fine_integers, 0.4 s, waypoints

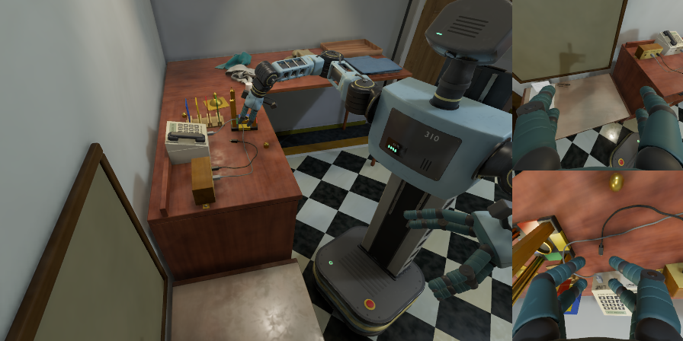R 326 -576 126, 25 -33 -91, 65 76 -9, 31, tips 19 -24 131, 19 23 131, -19 24 131, -19 -24 131. L 428 218 288, 63 -54 -56, -62 -78 6, 112, tips 19 66 131, 19 -66 131, -19 -66 131, -19 66 131. Base. Camera 808 276 715, -39 -63 -67, -84 54 -2
32560,-57608,12604,9349,26021,-3250,3092,1852,-2396,13082,1857,2316,13115,-1857,2350,13112,-1857,-2352,13137,42828,21803,28811,23693,-7846,12300,11170,1857,6611,13104,1857,-6615,13101,-1857,-6615,13101,-1857,6614,13101,0,0,0

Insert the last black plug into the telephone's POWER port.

34869,-59737,6244,10770,28123,-1206,3102,1848,-2400,13078,1857,2363,13090,-1857,2356,13107,-1857,-2360,13132,42869,21753,28796,23700,-7840,12283,11170,1857,6612,13103,1857,-6616,13100,-1857,-6616,13100,-1857,6616,13100,-10,5,-2
